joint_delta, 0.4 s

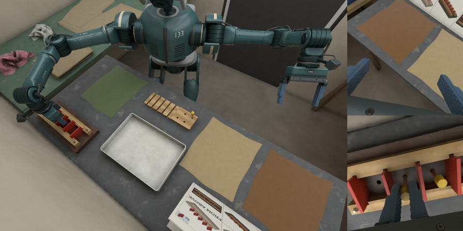R joints 101 61 -98 72 -86 94 -141, 510 -461 884, 0 0 -100, -48 -88 1, 13. L joints 132 97 -96 104 88 -84 7, 422 520 1050, 67 0 -74, 0 -100 0, 110. Torso joints 267. Base. Camera 815 136 1576, -49 -9 -87, -12 99 -4

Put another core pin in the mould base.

R492501499502499491501487
